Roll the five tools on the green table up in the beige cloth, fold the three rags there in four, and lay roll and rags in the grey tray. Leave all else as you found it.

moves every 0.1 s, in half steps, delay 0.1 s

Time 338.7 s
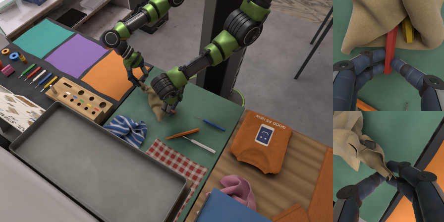C557 R463719428515595473401515498000t500493645i512506648m488502646e501651498 L499728395491600499563507578007t500512644i512488646m488488647e563642424

hold
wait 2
L506500499
hold
hold
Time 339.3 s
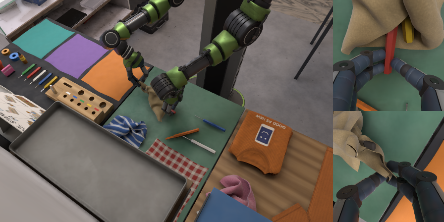C557 R462719428515595473401515498000t500493645i512506648m488502646e501651498 L499728395491600499563507578007t500512644i512488646m488488647e563642424

hold
hold
hold
hold
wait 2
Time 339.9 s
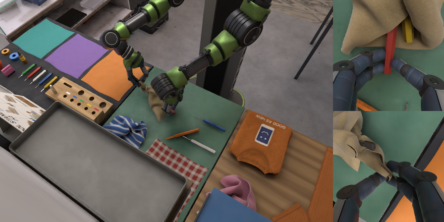C557 R463719428515595473401515498000t500493645i512506648m488502646e501651498 L499728395491600499563507578007t500512644i512488646m488487647e563642424

hold
hold
hold
hold
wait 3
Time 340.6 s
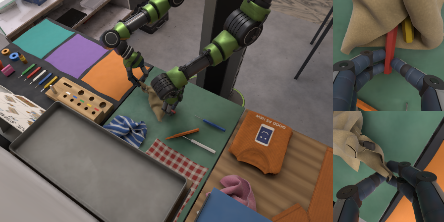C557 R463719428515595473401515498000t500493645i512506648m488502646e501651498 L499728395491600499563507578007t500512644i512488646m488488647e563642424

hold
hold
hold
hold
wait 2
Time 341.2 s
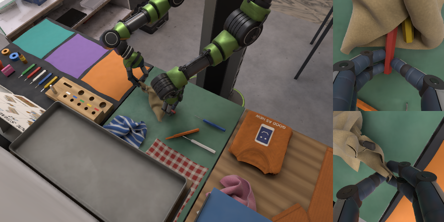C557 R463719428515595473401515498000t500493645i512506648m488502646e501651498 L499728395491600499563507578007t500512644i512488646m488487647e563642424

hold
hold
hold
hold
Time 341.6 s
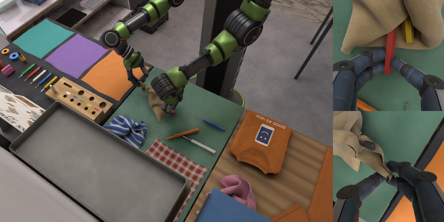C557 R463719428515595473401515498000t500493645i512506648m488502646e501651498 L499728395491600499563507578007t500512644i512488646m488487647e563642424

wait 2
L508500496
Rt500521489i500482491m500484492 L511500496
Rt500529481i500475485m500477486 L513500492
Rt500530481 L513500492
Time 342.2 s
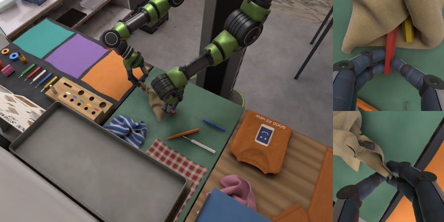C557 R463719428515595473401515498000t500493645i512506647m488502646e501651498 L499727395491600499563507578007t500512644i512488646m488487647e563642424

L514500491
L516502492
L513500492
L513500492
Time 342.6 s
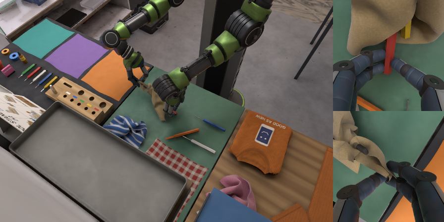C557 R462719428515595473401515498000t500493645i512505647m488500646e501651498 L501728394492600499563506578007t500512644i512488646m488487647e565643424

hold
hold
hold
hold
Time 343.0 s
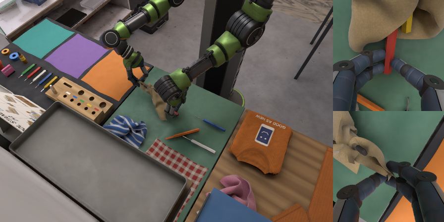C557 R462719428514595472401514498000t500493645i512505647m488500645e501651498 L502728393491600499563506578007t500512644i512488646m488487647e565643424

hold
hold
hold
hold
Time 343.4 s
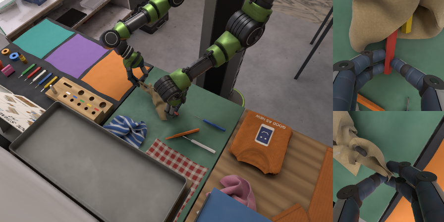C557 R462719428515595473401515498000t500493645i512505647m488499645e501651498 L502728393492600499563506578007t500512644i512488646m488487647e565643424

hold
hold
hold
hold
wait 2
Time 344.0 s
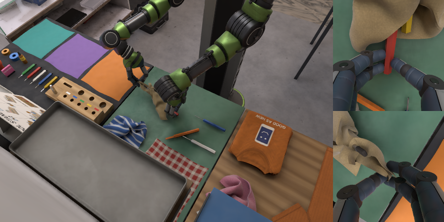C557 R462719428515595473401515498000t500494645i512506647m488498645e501651498 L502728393492600499563506578007t500512644i512488646m488487647e565643424

hold
L507498498
L509498494499500502500
L513498492
Rm500481488 L514500491
L516500492
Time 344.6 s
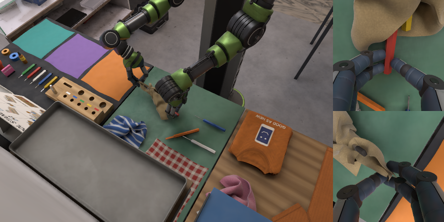C557 R462719427515595472401515498000t500493645i512506647m488498645e501651498 L503727392491600498563507577007t500512644i512488646m488487647e566643424

L514500491
L514500491497498500500
L517500490
L518500489
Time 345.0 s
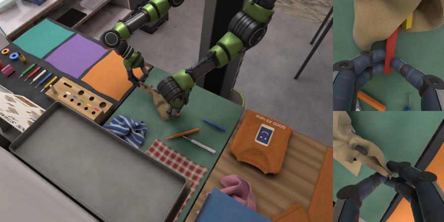C557 R462719428515595473401515498000t500493645i512506647m488498645e501651498 L505727391490600498562508578007t500512644i512488646m488487647e568644424

L512498491497500500500
hold
hold
L502498501
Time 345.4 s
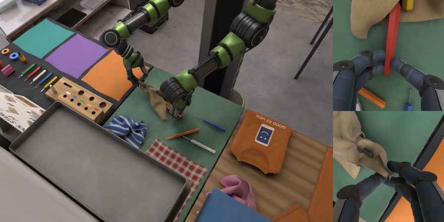C557 R462719428514595473401515498000t500493645i512506647m488498645e501651498 L507727389490599496562509578007t500512644i512488646m488487647e569644424

hold
hold
L510496497
L516492492497500500500
L522490487496500502500
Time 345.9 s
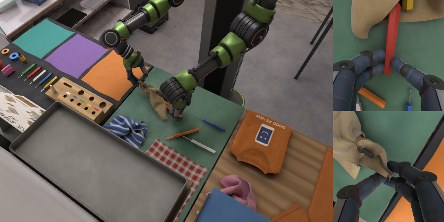C557 R462719428514595473401515498000t500493645i512506647m488498645e501651498 L507727389490599496562509578007t500512644i512488646m488487647e570645425

L522490487495500504500
L524490485495500504500
L522490487495498504500
L522490487495498504500
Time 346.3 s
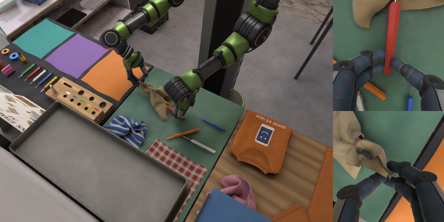C557 R462719428514595473401515498000t500493645i512506647m488498645e501651498 L511726386489599493562512577007t500512644i512488646m488487647e574646426

L521492489495498504500
L516494492496500502500
hold
hold
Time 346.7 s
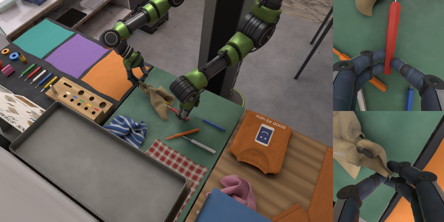C557 R462719428514595473401515498000t500493645i512506647m488498645e501651498 L514724384487599491561515578007t500512644i512488646m488487647e577647428

hold
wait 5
L519494492497498500500
L538488483493496500500
L554486478490494500500
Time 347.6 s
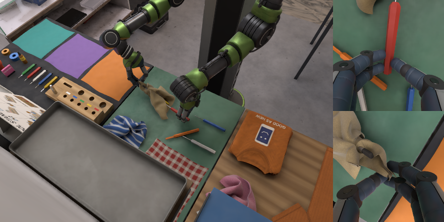C557 R462719428514595473401515498000t500493645i512506647m488498645e501651498 L515724383487599490561516578007t500512644i512488646m488487647e579648429

L560488478489494502500
L567492481490492503500
L574496486492492501500
L585498497492494501500
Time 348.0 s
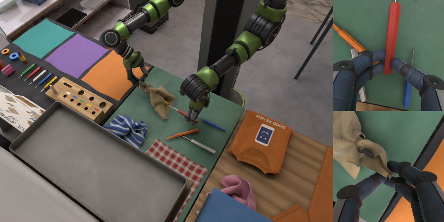C557 R462719428514595473401515498000t500493645i512506647m488498645e501651498 L526722379487598484558521579007t500512644i512488646m488487647e587650433

L592500507492494501500
L596500515493494502500
L593500520493494502500
L581500522493494502500
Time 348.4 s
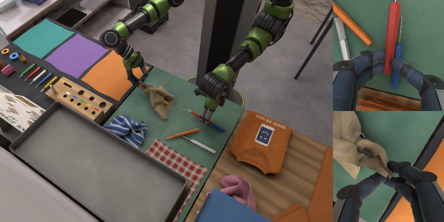C557 R462719428515595473401515498000t500493645i512506647m488498645e501651498 L541722380486597479554525580007t500512644i512488646m488487647e597651443

L571500522492494501500
L557504518496494499500
L544510515501496498500
L530516510505496496500
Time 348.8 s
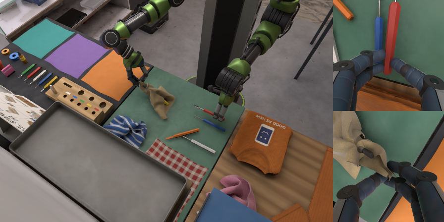C557 R462719428514595473401515498000t500493645i512506647m488498645e501651498 L552722383486596475552528581007t500512644i512488646m488487647e603651450

L523520510508496496500
L514522505508498496500
L506520505505500496500
L502520501505500496500
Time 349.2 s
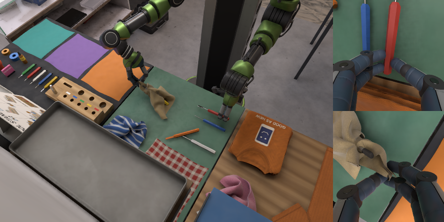C557 R462719428514595473401515498000t500493645i512506647m488498645e501651498 L557726385488597479550524583007t500512644i512488646m488487647e603651451

L502518501
L500512500504500498500
hold
hold
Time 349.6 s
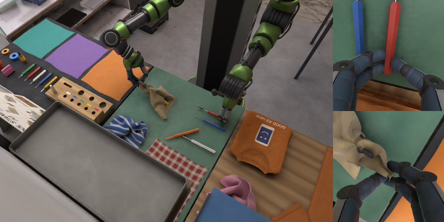C557 R462719428514595473401515498000t500493645i512506647m488498645e501651498 L557729385490598482551521584007t500512644i512488646m488487647e602651449

hold
Lt500478489i500519492m500519491
Lt500492497i500507498m500507498
Lt500501500i500499500m500499500
Lt500502500i500498500m500498500
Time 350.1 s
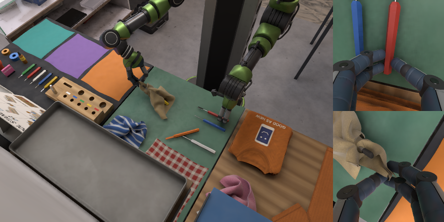C557 R462719428514595473401515498000t500493645i512506647m488498645e501651498 L557729385490598482551520584009t500513645i512487647m488486647e602651449

Lt500503499i500497499m500497499
Lt500503499i500497499m500497499
Lt500503500
Li500497500m500497500
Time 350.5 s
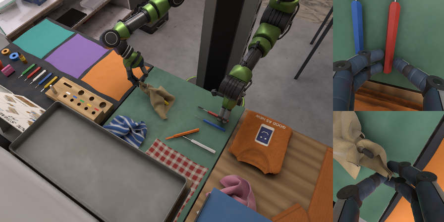C557 R462719428514595473401515498000t500493645i512506647m488498645e501651498 L557729385490598482551520584015t500516644i512484646m488483646e602651449

Lt500502501
Lt500502501m500499500
Lt500503501
Lt500503501
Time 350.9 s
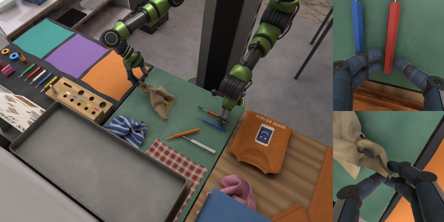C557 R462719428514595473401515498000t500493645i512506647m488498645e501651498 L557729385490598482551520584018t500517644i512482646m488481647e602651449

hold
Lt500503501
L502498501499500502500
L500486503496500502500
L500474507492500504500t500503501
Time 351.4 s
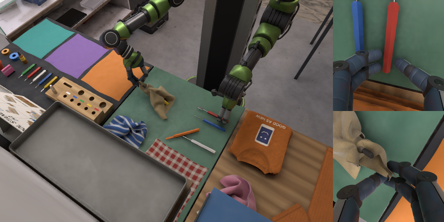C557 R462719428514595473401515498000t500493645i512506647m488498645e501651498 L557729385490598482551521583020t500519645i512482646m488481647e602651449

L497466508491500506500t500501500
L494468508491500506500
L488478509495500506500t500499500
L484486508502500507500
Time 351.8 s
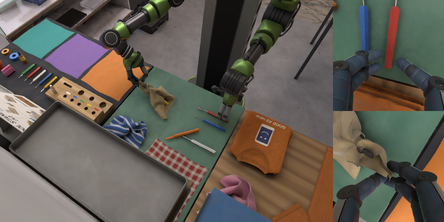C557 R462719428514595473401515498000t500493645i512506647m488498645e501651498 L556723386487596477550526582021t500520645i512482646m488481647e605651453

L477494510508500506500
L472494511508498506500
L465496513508498506500
L458494516508500506500
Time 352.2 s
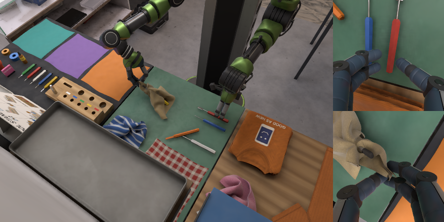C557 R462719428514595473401515498000t500493645i512506647m488498645e501651498 L551722387484597480549525583021t500520645i512482646m488482647e604651451

L451496518510500507500
L444496518510500507500
L437496520510500507500
L430496522509500504500
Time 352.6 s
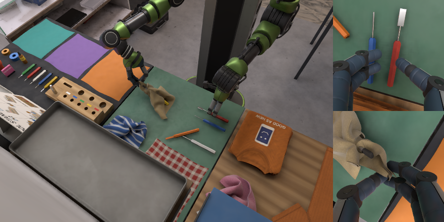C557 R462719428514595473401514498000t500493645i512506647m488498645e501651498 L542722390480597485548523585021t500520645i512482646m488482647e601651447

L423496525508500506500
L418496526510500507500
L411496528510500507500
L407498530510500507500
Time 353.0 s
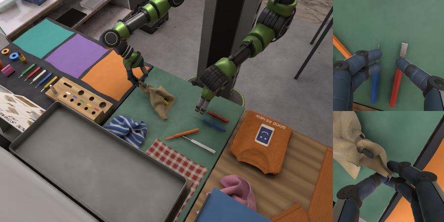C557 R462719428514595473401514498000t500493645i512506647m488498645e501651498 L529721395477597490547520586021t500520645i512482646m488482647e595651442

L400498532510500507500
L395498533510498507500
L389498534510498507500
L392498533508500506500
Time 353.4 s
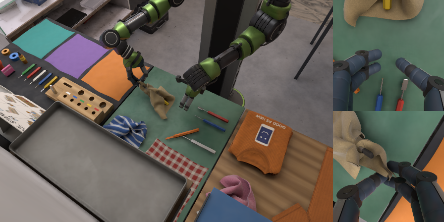C557 R462719428514595473401514498000t500493645i512506647m488498645e501651498 L511721400474596495546517587021t500520645i512482646m488482647e585650436

L422498524506500505500
L460498513
hold
hold
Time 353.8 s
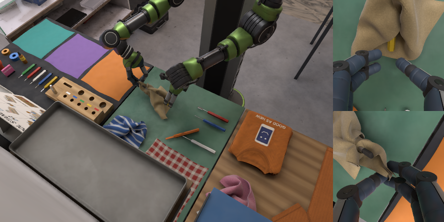C557 R462719428515595473401515498000t500493645i512506647m488498645e501651498 L498721404472596498545515588021t500520645i512482646m488482647e579649433

hold
hold
L500508500498498493500t500499500
L499518502496494485500t500496498i500502499m500503499
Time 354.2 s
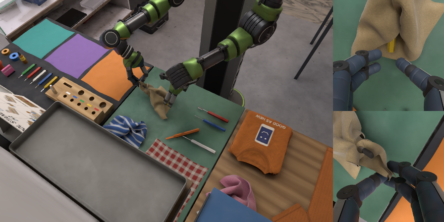C557 R462719428514595473401515498000t500493645i512506647m488498645e501651498 L499721404472596498545515588021t500520645i512482646m488482647e579649433

L496526502496492479500t500499500i500499500m500501500
L497526500497492478500t500496498i500503499m500503499
L497524500500494480500t500493498i500506499m500506499
L499522502502496481500t500490496i500508497m500508497
